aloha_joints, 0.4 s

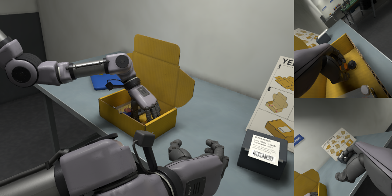R joints 18 20 93 69 -49 36, 638 -232 1014, 26 93 -27, 96 -27 -3, 47, tips 15 16 125, 23 78 125, 5 78 125, -14 78 122, -35 79 110. L joints 28 -4 71 27 -72 -52, 607 139 822, 5 -5 -100, -63 77 -7, 35, tips 15 -22 124, 23 -72 126, 5 -72 125, -13 -72 121, -33 -73 109. Torso joints 491. Base. Camera 465 -581 1317, 18 86 -47, 98 -19 4
[0.488, -0.078, 1.234, 0.478, -1.255, -0.906, 0.36, 0.015, -0.022, 0.124, 0.023, -0.072, 0.126, 0.005, -0.072, 0.125, -0.013, -0.072, 0.121, -0.033, -0.073, 0.109, 0.320, 0.351, 1.615, 1.206, -0.851, 0.622, 0.49, 0.015, 0.016, 0.125, 0.023, 0.078, 0.125, 0.005, 0.078, 0.125, -0.014, 0.078, 0.122, -0.035, 0.079, 0.110, 0.491, 0.000, 0.000, 0.000]

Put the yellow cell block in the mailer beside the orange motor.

[0.485, -0.078, 1.444, 0.456, -1.439, -0.812, 0.36, 0.015, -0.023, 0.124, 0.023, -0.072, 0.126, 0.005, -0.071, 0.124, -0.013, -0.072, 0.121, -0.033, -0.073, 0.109, 0.319, 0.351, 1.616, 1.205, -0.850, 0.623, 0.49, 0.015, 0.015, 0.125, 0.023, 0.078, 0.126, 0.005, 0.078, 0.126, -0.013, 0.078, 0.122, -0.035, 0.079, 0.110, 0.491, 0.000, 0.000, 0.000]
